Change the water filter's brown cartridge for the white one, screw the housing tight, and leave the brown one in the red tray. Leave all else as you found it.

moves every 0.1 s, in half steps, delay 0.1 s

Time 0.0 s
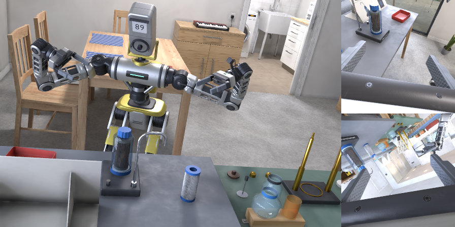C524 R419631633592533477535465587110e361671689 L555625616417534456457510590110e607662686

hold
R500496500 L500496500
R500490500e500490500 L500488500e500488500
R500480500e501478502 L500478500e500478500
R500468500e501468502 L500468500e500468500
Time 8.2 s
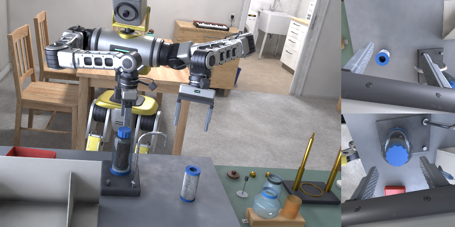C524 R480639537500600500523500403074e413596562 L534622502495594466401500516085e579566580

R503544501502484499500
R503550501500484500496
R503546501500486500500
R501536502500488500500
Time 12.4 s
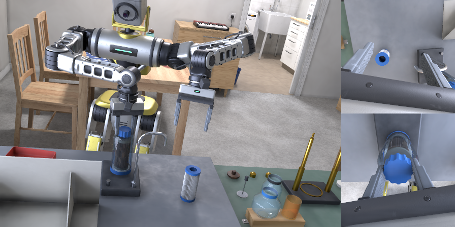C524 R481652537500600500410500456045e413597562 L534622502495594466401500516085e579566580

R500500500500398500500
R500500500500436500500
R500500500500478500500
hold
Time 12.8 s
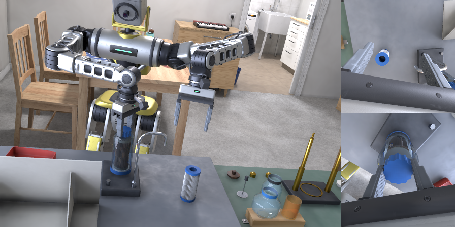C524 R481652537500600500448500414045e413597562 L534622502495594466401500516085e579566580

hold
R500500500500500500512
hold
hold
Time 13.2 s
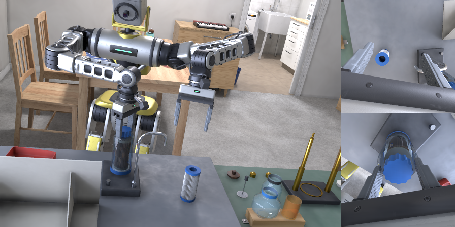C524 R481652537500600500450500414057e413597562 L534622502495594466401500516085e579566580

hold
R500500500500524500500
R500500500500568500500
R500500500500598500500e500506500
R500500500500608500500
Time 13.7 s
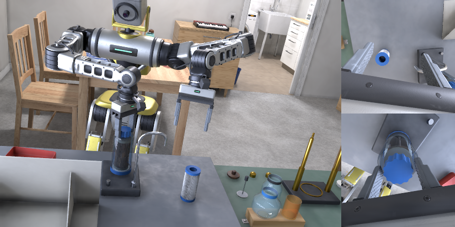C524 R481652537500600500438500422057e413597562 L534622502495594466401500516085e579566580

R500500500500610500500
R500500500500608500500
R500500500500608500500
R500500500500608500500
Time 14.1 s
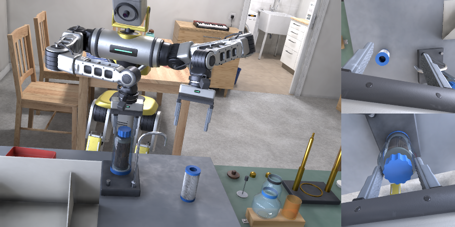C524 R481652537500600500400500501057e413598562 L534622502495594466401500516085e579566580

R500500500500608500500
R500500500500608500500
R500500500500608500500
R500500500500608500500e498508501
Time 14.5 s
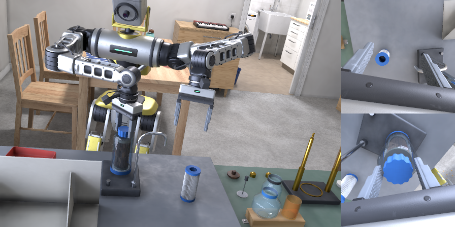C524 R481652537500600500433500574057e413598562 L534622502495594466401500516085e579566580

R500500500500608500500
R500500500500608500500
R500500500500608500500
R500500500500608500500
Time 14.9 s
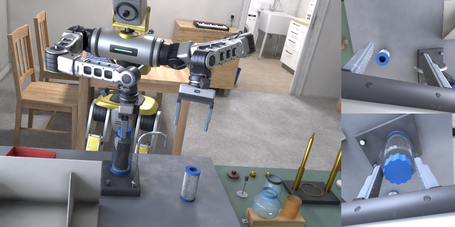C524 R481652537500600500509500600057e413599562 L534622502495594466401500516085e579566580

R500500500500610500500
R500500500501610502500
R500500500501608502500
R501500502500608500500
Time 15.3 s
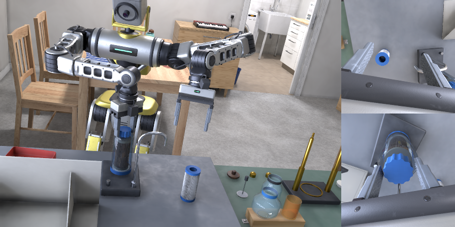C524 R481652537500600500579500561057e413599562 L534622502495594466401500516085e579566580

R501500502498608501500
R500500500500608500500e498508501
R500500500500608500500
R499500498500608500500
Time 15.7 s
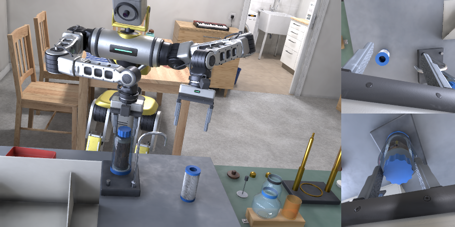C524 R481652538500600500599500484057e413600562 L534622502495594466401500516085e579566580

R500500500500608500500
R500500500501608502500
R500500500501608502500
R500500500500608500500
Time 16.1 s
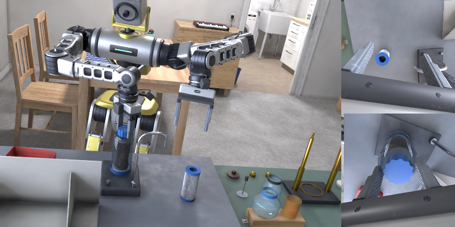C524 R481652537500600500555500417057e413601562 L534622502495594466401500516085e579566580

R500500500500584500500
R500500500500540500500
hold
hold
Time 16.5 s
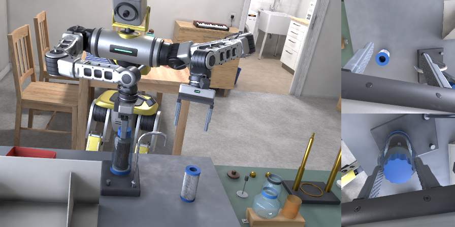C524 R481652537500600500501500400057e413602562 L534622502495594466401500516085e579566580

R500500500500500500460
R500500500500500500460
R500500500500500500460
R500500500500500500490
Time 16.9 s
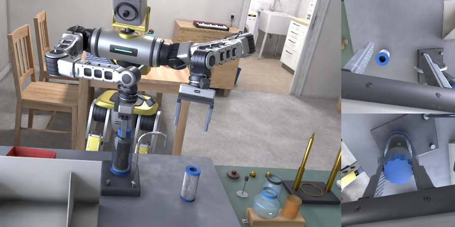C524 R481652537500600500499500400046e413602562 L534622502495594466401500516085e579566580

R500500500500474500490
R500500500500430500490
R500500500500402500500
R500500500500394500500
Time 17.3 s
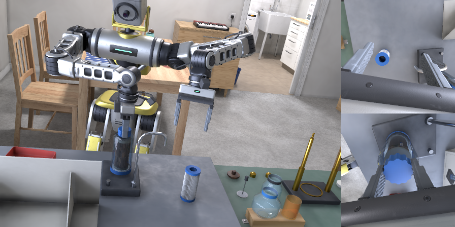C524 R481652537500600500524500403045e413602562 L534622502495594466401500516085e579566580

R500500500500392500500
R500500500500392500500
R500500500500392500500e498504501
R500500500500392500500
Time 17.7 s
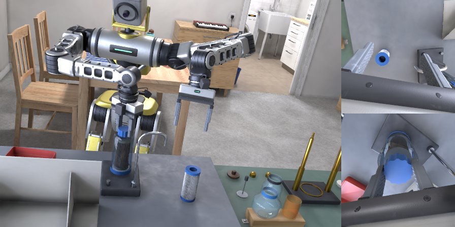C524 R481652537500600500587500450045e413600562 L534622502495594466401500516085e579566580

R500500500500390500500
R500500500500390500500
R500500500500392500500
R500500500500392500500
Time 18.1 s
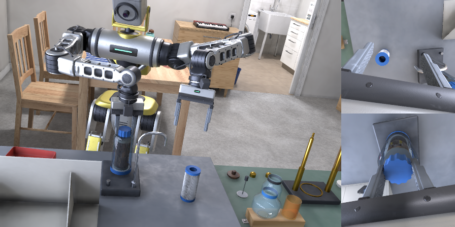C524 R481652537500600500595500530045e413600562 L534622502495594466401500516085e579566580

R500500500502392499500
R500500500502392499500
R500500500502392499500
R500500500502392499500
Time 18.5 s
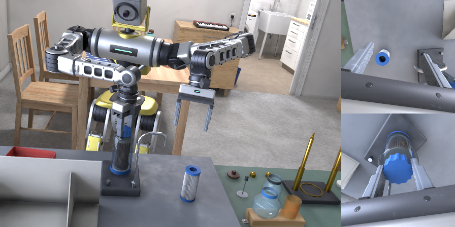C524 R481652537500600500543500590045e413599562 L534622502495594466401500516085e579566580

R500500500502392499500
R500500500500392500500
R500500500500390500500
R500500500500390500500
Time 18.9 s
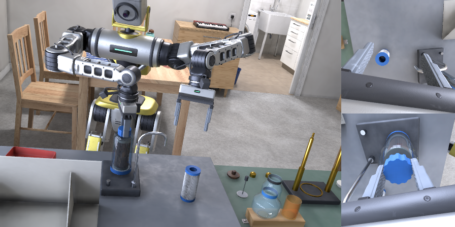C524 R481652537500600500473500596045e413598562 L534622502495594466401500516085e579566580

R500500500500392500500
R500500500500392500500
R500500500500392500500
R500500500500392500500
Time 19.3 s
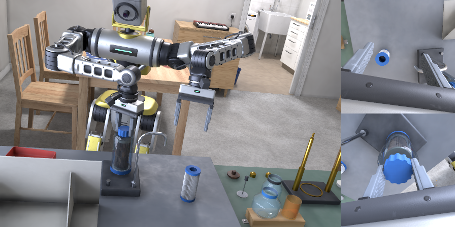C524 R481652537500600500407500536045e413597562 L534622502495594466401500516085e579566580

R500500500500392500500
R500500500500392500500
R500500500500390500500
R500500500500390500500
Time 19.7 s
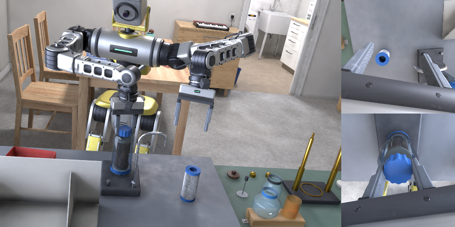C524 R481652537500600500410500456045e413597562 L534622502495594466401500516085e579566580

R500500500500416500500
R500500500500460500500
hold
hold
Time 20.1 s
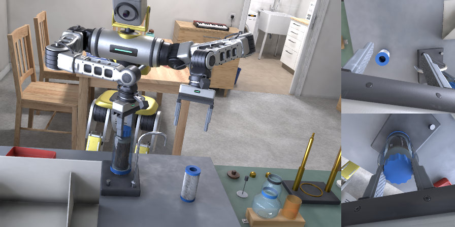C524 R481652537500600500450500413045e413597562 L534622502495594466401500516085e579566580

R500500500500500500512
hold
hold
hold
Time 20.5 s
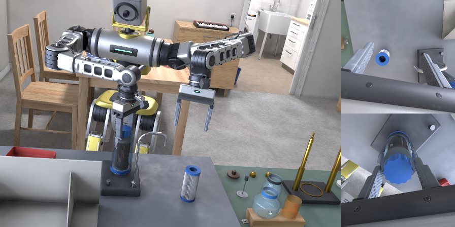C524 R481652537500600500450500413057e413597562 L534622502495594466401500516085e579566580

R500500500500508500500
R500500500500546500500
R500500500500584500500
R500500500500602500500
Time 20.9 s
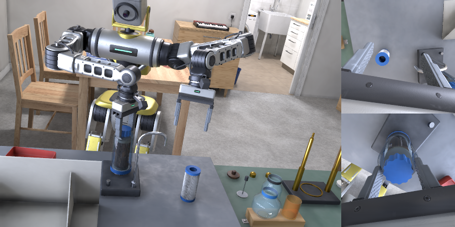C524 R481652537500600500438500421057e413597562 L534622502495594466401500516085e579566580

R500500500500606500500
R500500500500606500500e498510501
R500500500500606500500
R500500500500606500500
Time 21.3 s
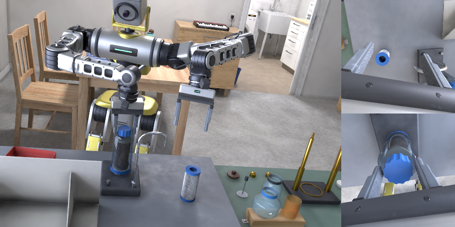C524 R481652537500600500401500488057e413597562 L534622502495594466401500516085e579566580

R500500500500606500500
R500500500500606500500
R498500501500606500500
R500500500500606500500
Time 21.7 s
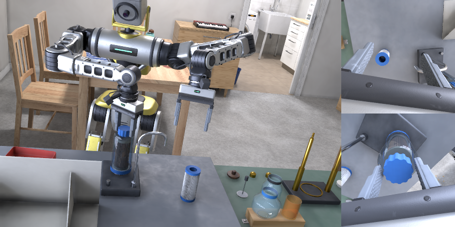C524 R481652537500600500423500564057e413598562 L534622502495594466401500516085e579566580

R500500500500606500500
R500500500500606500500
R500500500500606500500
R500500500500606500500
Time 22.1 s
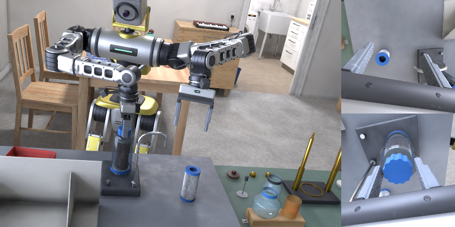C524 R481652538500600500483500598057e413598562 L534622502495594466401500516085e579566580

R500500500500606500500
R500500500500606500500
R500500500500606500500
R500500500500606500500
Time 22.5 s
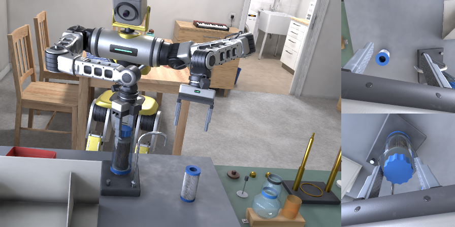C524 R481652537500600500567500574057e413599562 L534622502495594466401500516085e579566580

R500500500500606500500
R500500500500606500500
R500502500500606500500
R500502500500606500500
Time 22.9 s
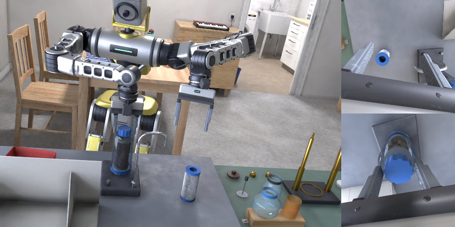C524 R481652537500600500600500503057e413599562 L534622502495594466401500516085e579566580

R500500500500606500500
R500500500500606500500e504512500
R500500500501598502500
R500500500501560502500
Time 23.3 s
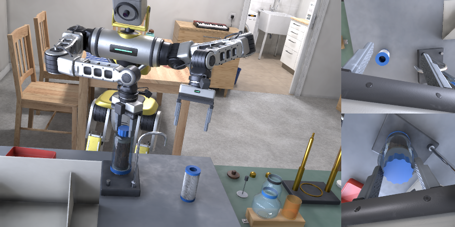C524 R481652537500600500572500430057e413601562 L534622502495594466401500516085e579566580

R500500500500522500500
hold
R500500500500498500460
R500500500500498500460
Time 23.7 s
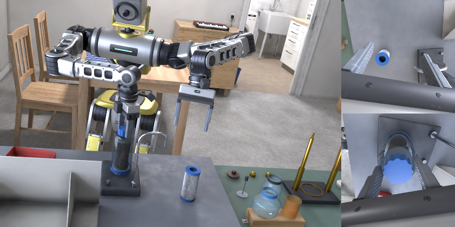C524 R481652537500600500550500413057e413602562 L534622502495594466401500516085e579566579

R500500500500500500490
R500500500500500500490
R500500500500492500490
R500500500500456500500
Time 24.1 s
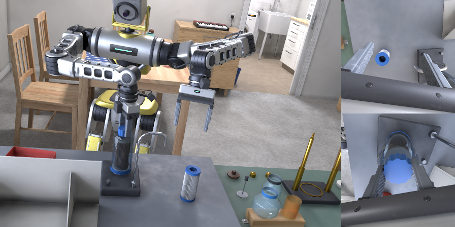C524 R481652537500600500551500414045e413602562 L534622502495594466401500516085e579566579

R500500500500416500500
R501500502500398500500
R501500502500396500500
R501500502500394500500
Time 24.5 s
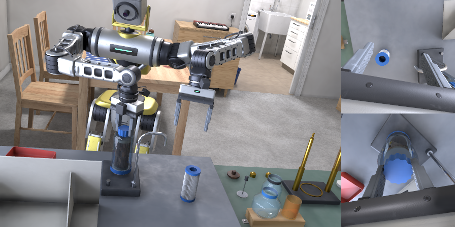C524 R481652537500600500591500459045e413601562 L534622502495594466401500516085e579566580

R500500500500394500500
R500500500500394500500
R500500500500396500500
R498500501500396500500
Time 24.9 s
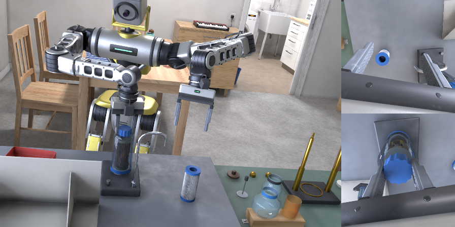C524 R481651537500600500593500537045e413599562 L534622502495594466401500516085e579566579

R498500501500394500500
R498500501502394499500
R498500501502396499500
R498500501502396499500
